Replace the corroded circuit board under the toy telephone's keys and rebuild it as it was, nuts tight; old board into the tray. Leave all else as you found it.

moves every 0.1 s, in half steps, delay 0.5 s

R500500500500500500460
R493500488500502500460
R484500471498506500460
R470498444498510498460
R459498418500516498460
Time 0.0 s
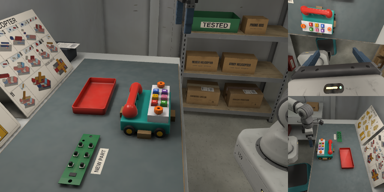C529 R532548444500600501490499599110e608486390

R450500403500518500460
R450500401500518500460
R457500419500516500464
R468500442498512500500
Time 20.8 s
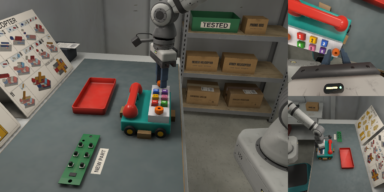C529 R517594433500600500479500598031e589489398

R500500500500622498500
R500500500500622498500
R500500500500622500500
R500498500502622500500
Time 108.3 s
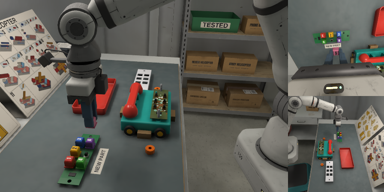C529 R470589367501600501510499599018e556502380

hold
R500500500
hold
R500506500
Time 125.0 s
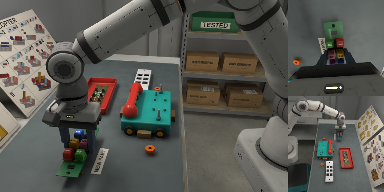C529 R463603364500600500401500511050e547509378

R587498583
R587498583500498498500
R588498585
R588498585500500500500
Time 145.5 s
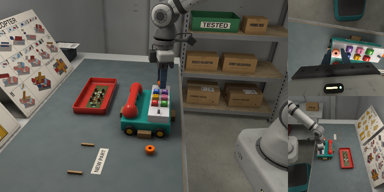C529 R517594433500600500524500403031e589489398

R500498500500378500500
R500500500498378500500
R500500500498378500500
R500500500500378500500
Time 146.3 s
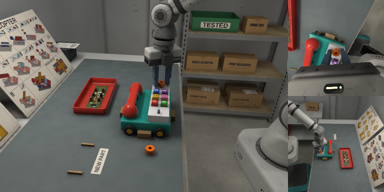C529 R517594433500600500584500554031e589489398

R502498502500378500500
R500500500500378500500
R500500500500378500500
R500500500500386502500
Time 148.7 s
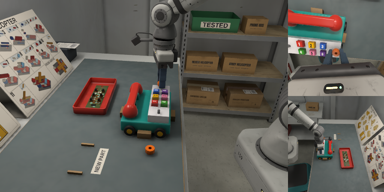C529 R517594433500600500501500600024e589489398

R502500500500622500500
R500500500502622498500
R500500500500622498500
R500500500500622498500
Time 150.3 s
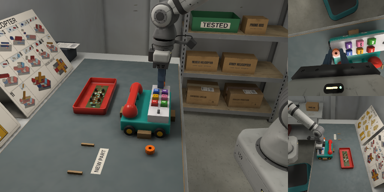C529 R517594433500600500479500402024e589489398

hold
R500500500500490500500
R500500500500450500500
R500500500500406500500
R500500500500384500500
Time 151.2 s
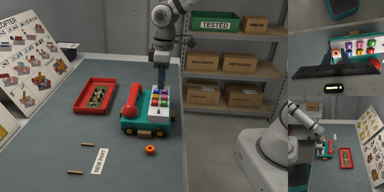C529 R517594433500600500493500400031e589489398

R502500500500378500500
R500500500500378500500
R498500500498378500500
R500500500498378500500
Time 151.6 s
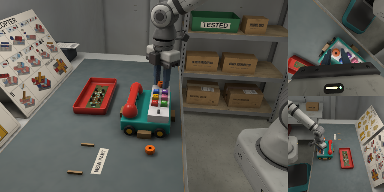C529 R517595433500600500572500431031e588489399

R500500500500378500500
R500500500500378502500
R500498500500378502500
R500500500500378500500
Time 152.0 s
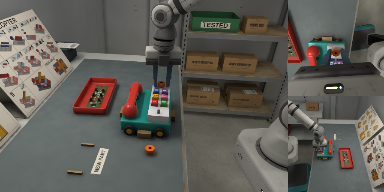C529 R517594433500600500599500513031e589489398

R500500500500378500500
R500500500500378500500
R502500500500378500500
R500500500498378500500
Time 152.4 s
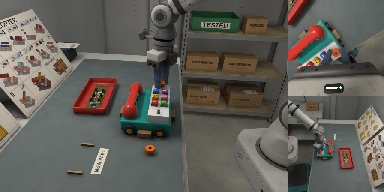C529 R517594433500600500552500585031e589489398

R500500500498386500500
R500500500500428500500
R500498500500472500500
R500498500
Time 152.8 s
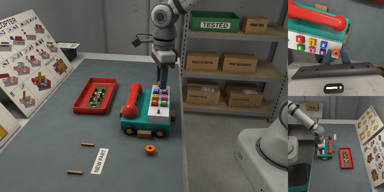C529 R517594433500600500456500590031e589489398

hold
R500500500500500500488
R500500500
hold
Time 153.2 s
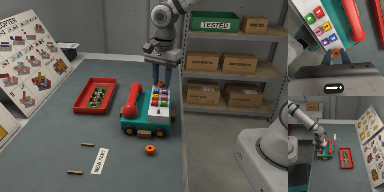C529 R517595433500600500411500546031e588489398

hold
hold
hold
R500500500500508500492
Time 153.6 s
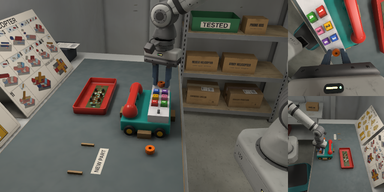C529 R517594433500600500410501544031e588489398

R500500500502550500500
R500500500502596500500
R500500500502618500500
R500500500500622500500
R500500500500622500500
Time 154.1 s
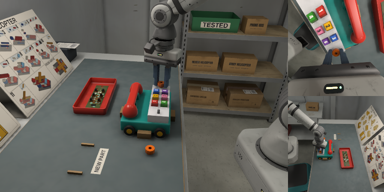C529 R517594433500600500410501544025e588489399

R500500500502622500500
R500500500502622498500
R500500500500622498500
R500500500500622500500
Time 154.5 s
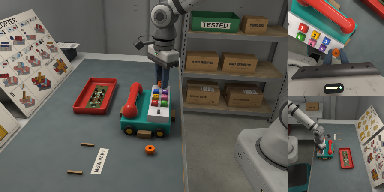C529 R517594433500600500469500595024e589489398

R500500500502622500500
R500500500502622498500
R500500500500622498500
R500500500500622498500
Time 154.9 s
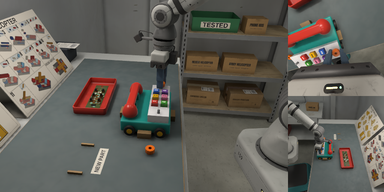C529 R517594433500600500554500584024e588489398

R502500500500622498500
R500500500500622498500
R500500500500622498500
R500500500500622498500
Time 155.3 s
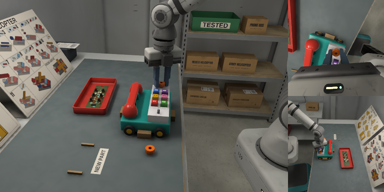C529 R517594433500600500598500522024e589489398

R502502500500622498500
R502502500500622498500
R500500500500614498500
R500500500500574500500
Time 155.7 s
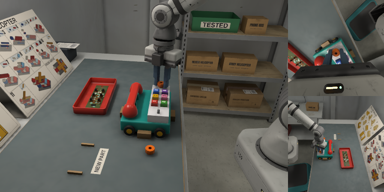C529 R517595433500600500571500429024e589489398

R500500500500528500500
hold
hold
R500500500500500500510
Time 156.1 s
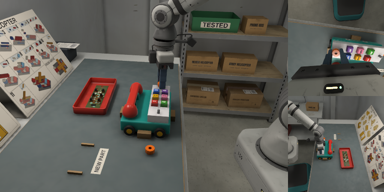C529 R517595433500600500491500400024e589489398

R500500500500500500507
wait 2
R500500500500474500500
R500500500500428500500
R500500500500396500500
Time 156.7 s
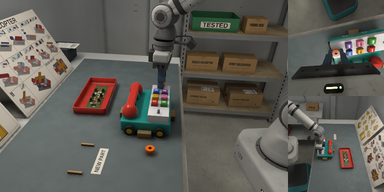C529 R517595433500600500479500402024e589489398

R500498500500384500500
R500498500500382500500
R500500500498384500500
R500500500498384500500
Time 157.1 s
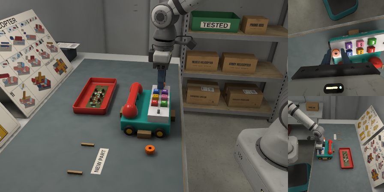C529 R517595433500600500486500401031e589489398

R500500500498382502500
R500500500500382502500
R502500500500384500500
R500500500500384500500
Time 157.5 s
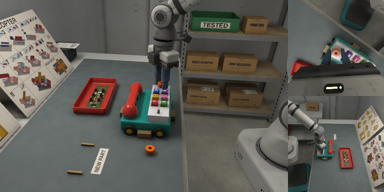C529 R517595433500600500561500421031e589489398

R500500500500382500500
R500500500500382500500
R500500500498382500500
R500500500498382500500
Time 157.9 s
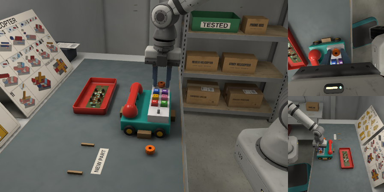C529 R517595433500600500600500495031e589489398

R500500500500384500500
R500498500500384500500
R500498500500382500500
R500500500500382502500
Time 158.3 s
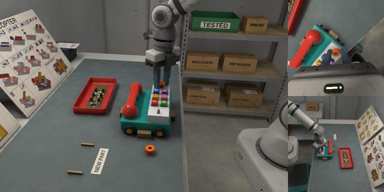C529 R517595433500600500569500572031e589489398

R500500500498382502500
R500500500498384500500
R500500500500384500500
R500500500500408500500
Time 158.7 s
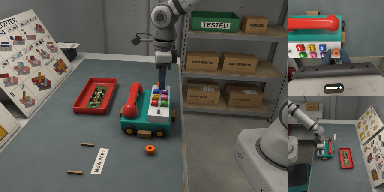C529 R517595433500600500491500600031e588489398

R502498500500454500500
R500500500500488500500
R500500500
hold
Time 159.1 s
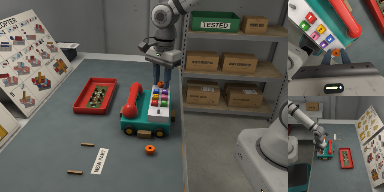C529 R517595433500600499419500558031e588489399

R500500500500500500469
hold
hold
hold
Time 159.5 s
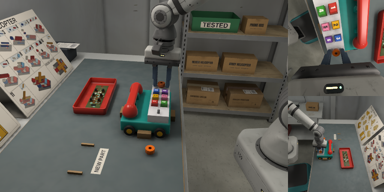C529 R517595433500600500402500520031e588489398

hold
hold
R500500500500528500500
R500500500500574500500
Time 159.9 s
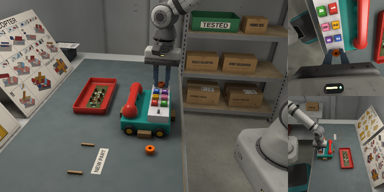C529 R517595433500600500402500520025e588489398

R500500500502608500500
R500500500502620500500
R500500500500622500500
R500500500500622500500
R500500500500622500500
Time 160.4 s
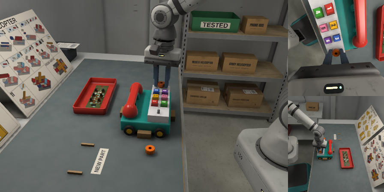C529 R517595433500600500410500543024e588489399

R500500500500622498500
R502500500500622498500
R502500500502622498500
R500500500502622498500
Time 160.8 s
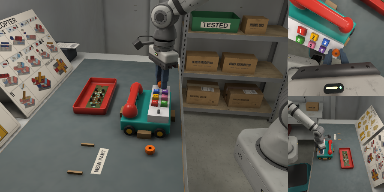C529 R517595433500600500465500594024e588489398

R500500500500622498500
R500500500500622498500
R500500500500622498500
R500500500502622498500
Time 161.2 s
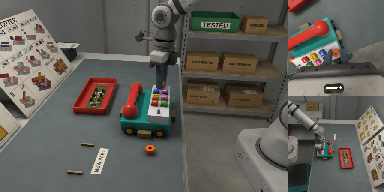C529 R517595433500600500551500586024e588489399

R500500500502622498500
R500500500500624500500
R500500500500624500500
R500500500500620500500
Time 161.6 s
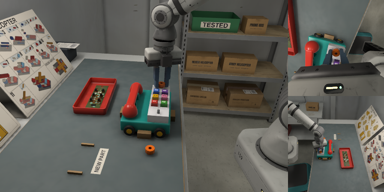C529 R517595433500600500599500514024e588489399

R500500500500616498500
R500500500500608498500
R500500500500594500500
R500500500500566500500
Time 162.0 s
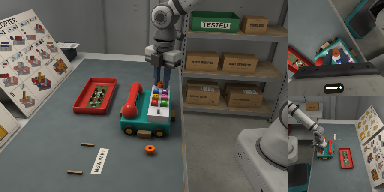C529 R517595433500600500573500431024e588489398

R500500500500532500500
hold
hold
R500500500500502500512
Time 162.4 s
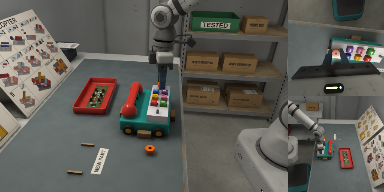C529 R517595433500600500500500400025e588489399

hold
hold
hold
hold
hold
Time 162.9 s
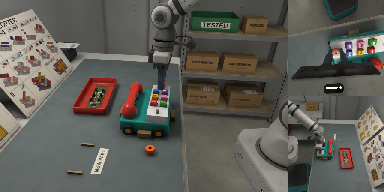C529 R517595433500600500480500402024e588489399

R500496500
R500478500500496500500
R500460498500484500500
R497452484500450500500
R494456464500414500500
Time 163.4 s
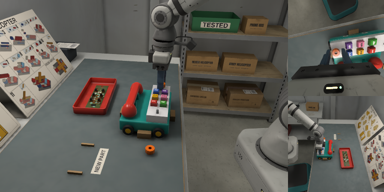C529 R517595433500600500479500402036e588489398

R490472439498394500500
R487488421498390500500
R486498411500388500500
R486500409500388500500
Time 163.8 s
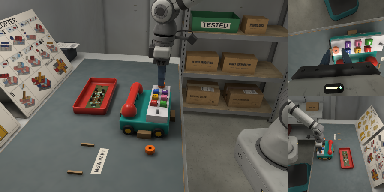C529 R517588432500600500495500400036e592488397

R486500409498390500500
R486500411498390500500
R486500411498388500500
R486500411498388500500
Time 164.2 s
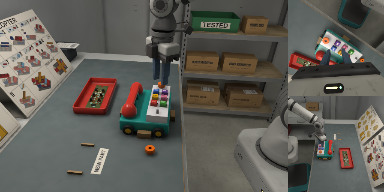C529 R514585416500600501568500427036e595488393

R486502411498390500500
R486502411498390500500
R487510419498388500500
R488522431498388498500
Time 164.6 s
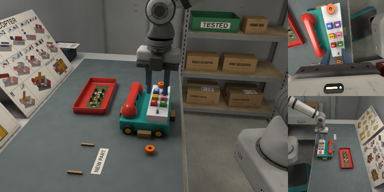C529 R512585400500600501599500489036e595487390

R493540452498390498500
R496558470498390500500
R499572486498392500500
R500578496498400500500
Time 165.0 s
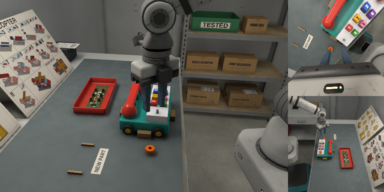C529 R509585381500600501576500565036e593488387

R500564500498430500500
R502546502500464502500
R502524500500486502500
hold
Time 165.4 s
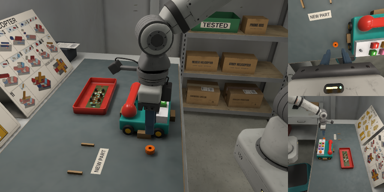C529 R507595371500600500504500600036e586489384

hold
hold
hold
R500516500
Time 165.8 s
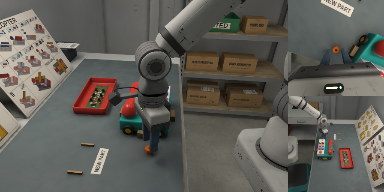C529 R507607371500600500462500592036e579491383

R500530500
R500526500
hold
hold
hold
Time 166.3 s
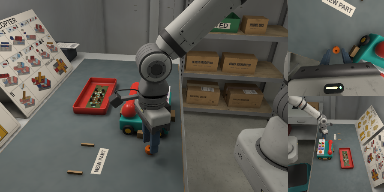C529 R507608371500600500461500592036e578491383

R500500500500500500483
hold
hold
hold
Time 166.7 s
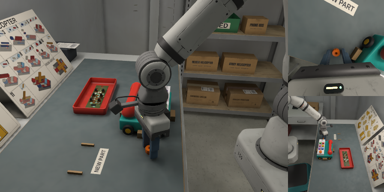C529 R507612371500600500461500592036e576492382

hold
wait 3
R500496500
R500478500500500500492
R500456500500494500500
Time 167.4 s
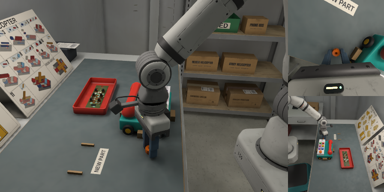C529 R507612371500600500461500592025e576492382

R500440500500466500500
R498434500500436500500
R498434502500410500500
R500438506500398500500
R503448516500392498500
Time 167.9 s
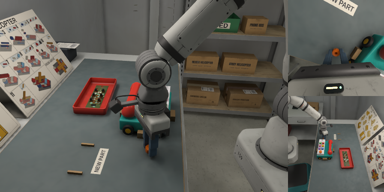C529 R507610371500600500461500592024e577492383

R506456526500390500500
R508468538500390500500
R509476546500390500500
R510488555500390500500
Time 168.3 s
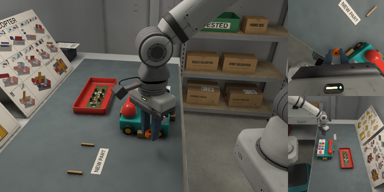C529 R507595371500600500421500561024e586489384

R512496561498390500500
R514504561500392500500
R512512555500396500500
R506518534500418500500
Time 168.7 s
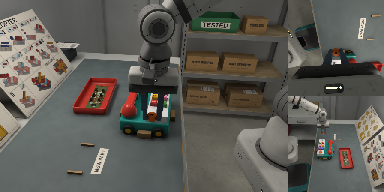C529 R509587378500600500401500486024e591488386

R503520514500446500500
R502514504500472500500
hold
R500500500
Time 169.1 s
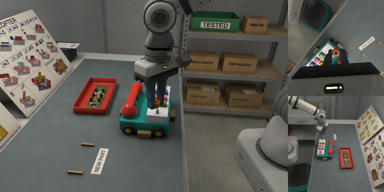C529 R511586389500600500433500426024e594488388

hold
hold
hold
R502504500
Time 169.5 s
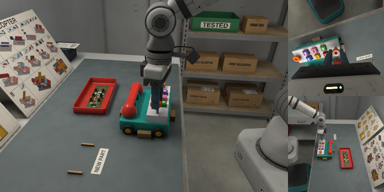C529 R512590393500600500471500404024e593488389

R504506500
R504510500
R502512500
R500514500
R500514500500508500500
R500508500502550500500
